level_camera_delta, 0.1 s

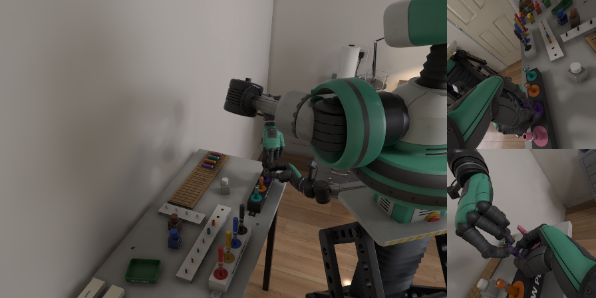R 165 766 1042, -95 21 22, 23 -1 97, 7, tips 15 35 124, 25 57 126, 5 57 125, -10 43 56, -22 42 51. L 160 728 1047, 0 100 -1, 6 1 100, 9, tips 14 -35 124, 24 -58 126, 6 -60 126, -10 -43 56, -22 -42 51. Base. Camera 840, 0 54 84, 100 0 0

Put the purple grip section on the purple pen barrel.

R500500500500500500493t501526489i496486494m500486493r500500500l501500500 L499500500500449500513t501506500i500491499m500493499r500502506l501502505 B500500500
